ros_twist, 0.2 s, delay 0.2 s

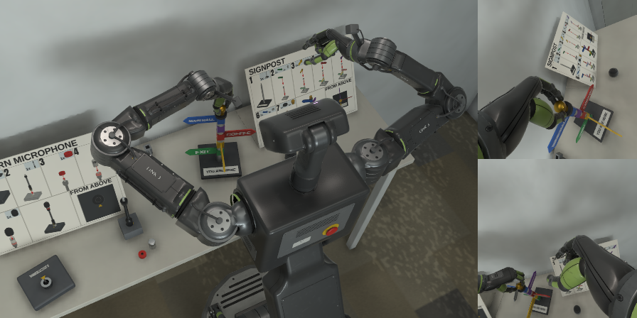R 382 -222 498, 33 70 -64, 90 -43 0, 26, tips 15 18 124, 15 76 126, 6 43 74, -10 40 66, -21 39 60. L 449 9 300, 1 1 -100, -60 80 0, 20, tips 16 -28 124, 24 -63 125, 5 -63 125, -10 -43 56, -22 -42 51. Base. Camera -491 480 1590, 48 -28 -83, -44 -90 5

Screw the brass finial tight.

right_twist: {linear: {x: 0.000, y: 0.000, z: 0.000}, angular: {x: 0.00, y: 0.00, z: 0.00}}
right_gripper: {position: 0.026}
right_thumb: {thumb_x: 0.000, thumb_y: 0.000, thumb_z: 0.000}
right_index: {index_x: 0.000, index_y: 0.000, index_z: 0.000}
right_middle: {middle_x: 0.000, middle_y: 0.000, middle_z: 0.000}
right_ring: {ring_x: 0.000, ring_y: 0.000, ring_z: 0.000}
right_little: {little_x: 0.000, little_y: 0.000, little_z: 0.000}
left_twist: {linear: {x: 0.000, y: 0.000, z: 0.000}, angular: {x: 0.00, y: 0.01, z: -1.74}}
left_gripper: {position: 0.005}
left_thumb: {thumb_x: 0.000, thumb_y: 0.000, thumb_z: 0.000}
left_index: {index_x: 0.000, index_y: 0.000, index_z: 0.000}
left_middle: {middle_x: 0.000, middle_y: 0.000, middle_z: 0.000}
left_ring: {ring_x: 0.000, ring_y: 0.000, ring_z: 0.000}
left_little: {little_x: 0.000, little_y: 0.000, little_z: 0.000}
cmd_vel: {linear: {x: 0.000, y: 0.000}, angular: {z: 0.00}}
